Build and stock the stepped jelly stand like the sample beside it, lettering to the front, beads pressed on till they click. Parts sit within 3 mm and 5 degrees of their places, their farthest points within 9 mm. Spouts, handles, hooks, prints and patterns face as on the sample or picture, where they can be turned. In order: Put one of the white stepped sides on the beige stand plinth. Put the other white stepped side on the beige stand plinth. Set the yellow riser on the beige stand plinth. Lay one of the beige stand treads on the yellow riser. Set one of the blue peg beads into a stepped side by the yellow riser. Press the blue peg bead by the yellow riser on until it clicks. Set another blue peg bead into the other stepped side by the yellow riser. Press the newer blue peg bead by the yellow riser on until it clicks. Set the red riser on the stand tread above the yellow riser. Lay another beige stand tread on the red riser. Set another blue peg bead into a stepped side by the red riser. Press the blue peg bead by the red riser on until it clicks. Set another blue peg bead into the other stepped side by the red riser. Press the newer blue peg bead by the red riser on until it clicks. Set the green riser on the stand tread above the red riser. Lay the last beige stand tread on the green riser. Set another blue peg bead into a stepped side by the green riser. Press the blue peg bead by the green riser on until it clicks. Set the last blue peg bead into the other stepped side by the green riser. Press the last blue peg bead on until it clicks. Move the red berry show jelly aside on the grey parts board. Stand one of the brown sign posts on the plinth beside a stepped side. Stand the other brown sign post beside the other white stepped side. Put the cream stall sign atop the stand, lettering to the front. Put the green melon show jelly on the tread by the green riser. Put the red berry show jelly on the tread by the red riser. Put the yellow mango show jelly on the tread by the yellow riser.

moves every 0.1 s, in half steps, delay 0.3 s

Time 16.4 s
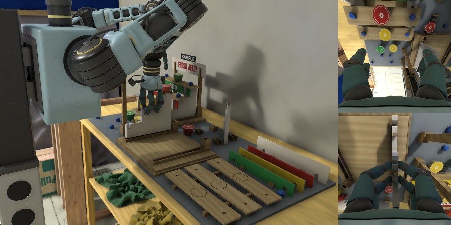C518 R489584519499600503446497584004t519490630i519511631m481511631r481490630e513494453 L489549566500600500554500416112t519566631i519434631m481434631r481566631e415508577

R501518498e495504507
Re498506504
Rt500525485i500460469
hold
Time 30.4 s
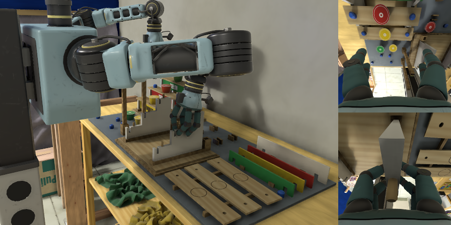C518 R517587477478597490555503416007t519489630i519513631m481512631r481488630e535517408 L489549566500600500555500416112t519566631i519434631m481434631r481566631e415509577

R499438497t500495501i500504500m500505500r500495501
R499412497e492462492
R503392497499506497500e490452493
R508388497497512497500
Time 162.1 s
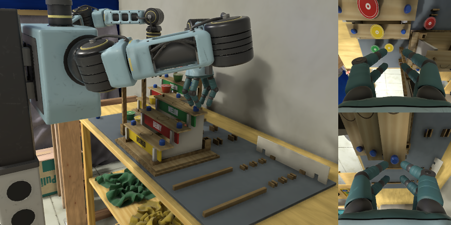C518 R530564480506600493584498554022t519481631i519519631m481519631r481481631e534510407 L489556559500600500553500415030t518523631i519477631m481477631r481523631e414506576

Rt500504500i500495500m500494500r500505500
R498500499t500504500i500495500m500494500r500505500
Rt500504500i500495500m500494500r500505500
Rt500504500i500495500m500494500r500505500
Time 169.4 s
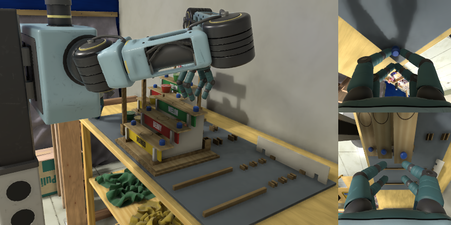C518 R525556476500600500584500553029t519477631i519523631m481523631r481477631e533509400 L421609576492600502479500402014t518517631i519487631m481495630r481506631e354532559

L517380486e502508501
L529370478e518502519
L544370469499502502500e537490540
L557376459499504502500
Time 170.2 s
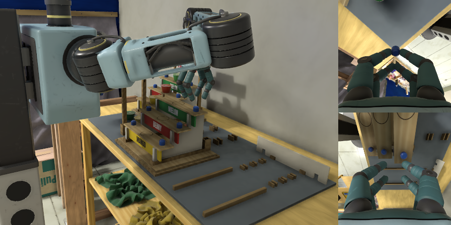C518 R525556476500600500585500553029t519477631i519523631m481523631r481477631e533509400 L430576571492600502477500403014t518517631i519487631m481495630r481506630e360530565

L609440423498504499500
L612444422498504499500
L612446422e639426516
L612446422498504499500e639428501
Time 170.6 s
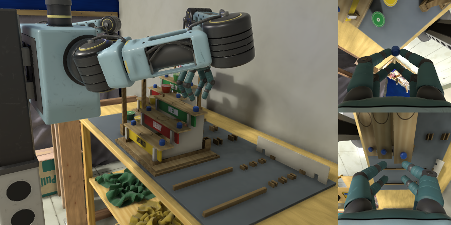C518 R525556476500600500584500553029t519477631i519523631m481523631r481477631e533509400 L446562560491600503475501403014t518517631i519487631m481495630r481506630e380519576

L612446422e637430485
L612448422
L615458421499502497500
L612472422
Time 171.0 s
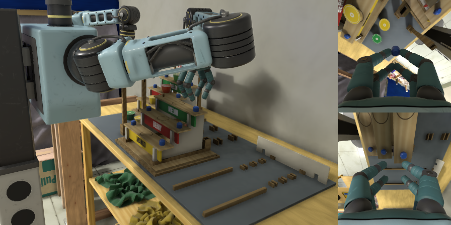C518 R525556476500600500584500553029t519477631i519523631m481523631r481477631e533509400 L465553548491600503473500404014t518517631i519487631m481495630r481506630e404506577

L602502429499502497500
L584532440499502497500
L562566457e568514475
L540588472499502497500
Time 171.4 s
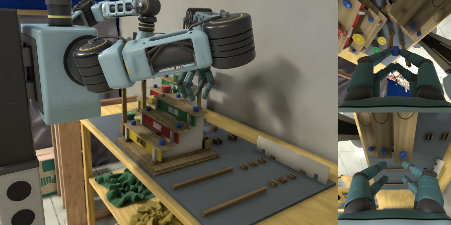C518 R525556475500600500584500553029t519477631i519523631m481523631r481477631e533509400 L485546535491600503472500404014t518517631i519487631m481495630r481506630e426500570

L522586483
L508568492
L502540496
L498518499501500498500
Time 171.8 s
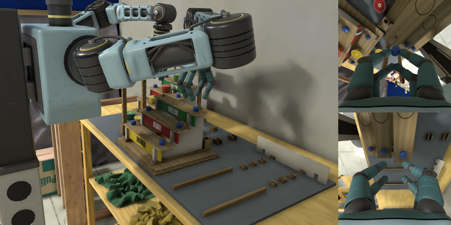C518 R525556475500600500584500553029t519477631i519523631m481523631r481477631e533509399 L495557528491600502471499404014t518517631i519487631m481495630r481506630e436503567

hold
hold
hold
hold
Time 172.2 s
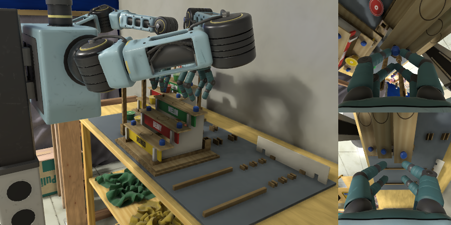C518 R525556475500600500584500553029t519477631i519523631m481523631r481477631e533509399 L496564527491600502470500405014t518517631i519487631m481495630r481506630e437505567

hold
hold
hold
L496498500
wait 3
L498500499
L499504502
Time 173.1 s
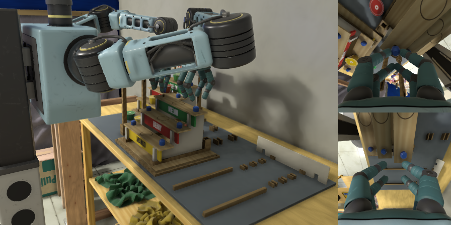C518 R525556475500600500584500553029t519477631i519523631m481523631r481477631e533509399 L496564527492600502470500404014t518517631i519487631m481495630r481506630e436505568

L498508504
L498510504
L497510503
L497512501
L498512499503500499500
L498512499
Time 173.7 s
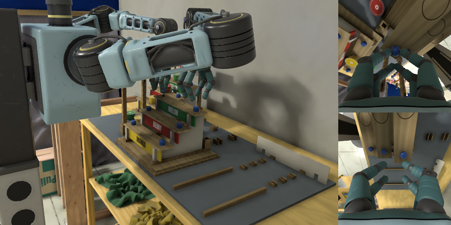C518 R525556475500600500584500553029t519477631i519523631m481523631r481477631e533509399 L496565528492600502470500404014t518517631i519487631m481495630r481506630e436506568

L498510499
hold
hold
hold
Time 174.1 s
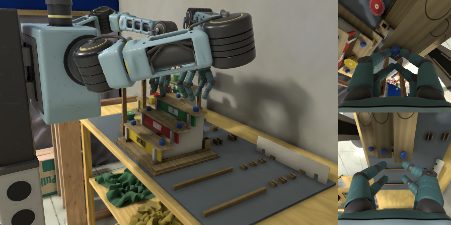C518 R525556475500600500585500553029t519477631i519523631m481523631r481477631e533509399 L496567528492600504470501404014t518517631i519487631m481495630r481506630e437507568

L497498497t500492497i500514494m500512494r500489494
L498498495t500497499i500505498m500505498r500496498
L498496495t500501500i500499500m500499500r500501500
L497494497t500503500i500497500m500497500r500503500
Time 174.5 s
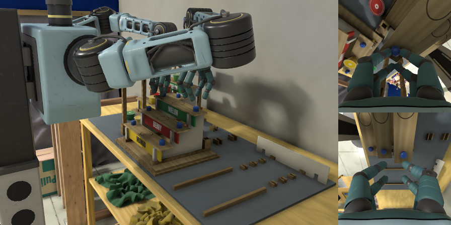C518 R525556475500600500584500553029t519477631i519523631m481523631r481477631e533509399 L496568528492600504470501404014t518517631i519487631m481495630r481506630e437507568

L497480497t500505500i500496500m500495500r500504500
L496470498r500504500
L498472499t500501500i500497500m500495500r500504500
L497484501t500498500m500491500r500508500
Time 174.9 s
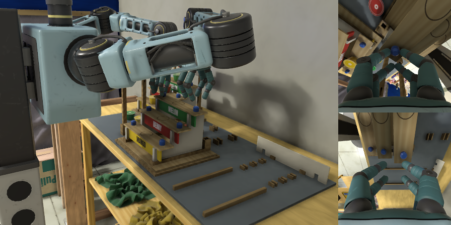C518 R525556475500600500584500553029t519477631i519523631m481523631r481477631e533509399 L496567527492600504470501404020t518519631i519484631m481492630r481509630e437506568

Lm500491500r500508500
L498498499
hold
Lt500496501i500506500m500504501r500496501
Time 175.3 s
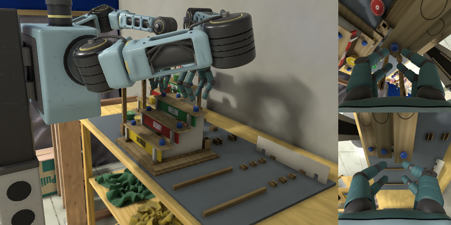C518 R525556475500600500585500553029t519477631i519523631m481523631r481477631e533509399 L496563528492600504470501405023t518520631i519481631m481485631r481516631e436505568

L498498499m500504501r500496501
Lt500496500r500496500
L498496499t500494500i500506500m500505500r500495500
Lt500494500i500506500m500506500r500494500
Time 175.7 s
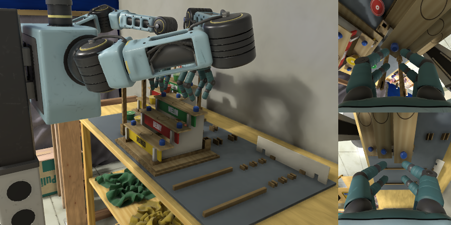C518 R525556475500600500584500553029t519477631i519523631m481523631r481477631e533509399 L496563527492600504470501404017t518517631i519484631m481484631r481516631e436505567

Lt500495500i500506500m500506500
L498500499t500494500i500506500m500506500r500495500
Lt500494500i500506500m500506500r500494500
L498502499t500495500m500505500r500494500
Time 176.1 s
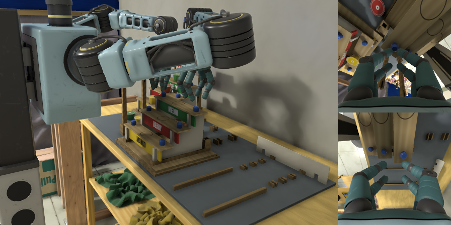C518 R525556475500600500584500553029t519477631i519523631m481523631r481477631e533509399 L496563527492600504470501404004t518511631i519490631m481489631r481511631e437505567

Lt500493497i500511495m500511495r500489495
L496504498t500490495i500516492m500515493r500485493
L496506498t500496498i500506497m500506497r500495497
L498510499t500496498i500507497m500507497r500494497
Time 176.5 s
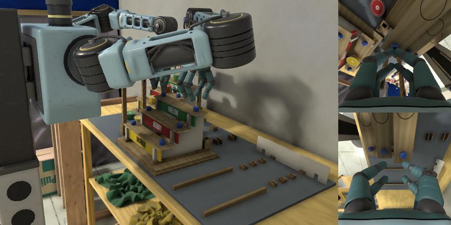C518 R525556475500600500585500553029t519477631i519523631m481523631r481477631e533509399 L496563527492600504470501404000t518506632i519494632m481494632r481506632e437505567

L497512501i500506497m500506497
L497516501t500496498r500494497
L497522501t500494497i500511495m500509496r500491496
L497528501
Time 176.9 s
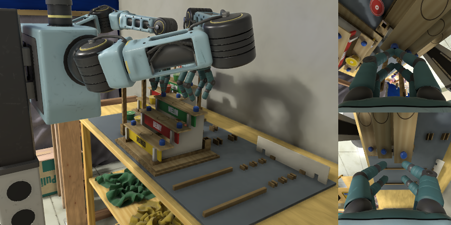C518 R525556475500600500584500553029t519477631i519523631m481523631r481477631e533509399 L496564527492600503470501404000t518506631i519494632m481494631r481506631e437505568

L497528501t500493498m500510496r500490496
L497524501
L497508501
L497494503e502492494
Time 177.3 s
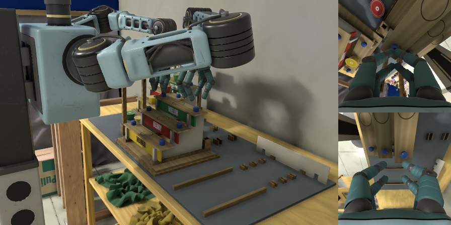C518 R525556475500600500585500553029t519477631i519523631m481523631r481477631e533509400 L496565527494600504471502404000t518506630i519494631m481494631r481506631e436506568

L497490501
hold
hold
Lt500493497m500511495r500489495
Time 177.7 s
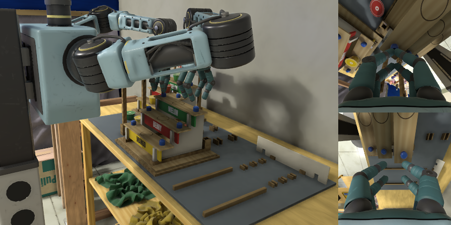C518 R525557476500600500585500553029t519477631i519523631m481523631r481477631e533509400 L496565528493600503470501404000t518506631i519494631m481494631r481506631e436505568

Lt500492496i500513494m500512494r500488494
Rt500494500i500506500m500506500r500494500
Rt500485500i500515500m500515500r500485500 Lt500498498i500506497m500505497r500495497
R499500502 L497496501t500509500i500493499m500492499r500507499
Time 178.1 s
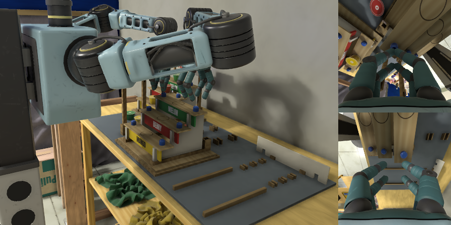C518 R525556475500600500584500553029t519477631i519523631m481523631r481477631e533509399 L496564527492600504470501405000t518505631i519494631m481494631r481506631e436505567

R498502514500504500500 L497484503t500517500i500484500m500484500r500516500
R498504534500512500500 L492470508498500499500t500516500i500483500m500484500r500516500
R498510566500526500500 L479448524499500497500
R498516595500540500500 L460432544498500495500
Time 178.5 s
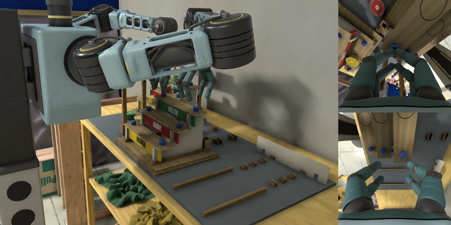C518 R525557476500600500585500553056t519463631i519536631m481536631r481464631e533509400 L496563527492600504470501405007t518512631i519490631m481489631r481511631e436504567

R499520619500556500500 L440424568497500492500m500497500
R498520632501570498500e489492628 L427426584496500489500
R497522634501578498500e479494630 L423434589
R499524628501580498500 L425444583497500492500
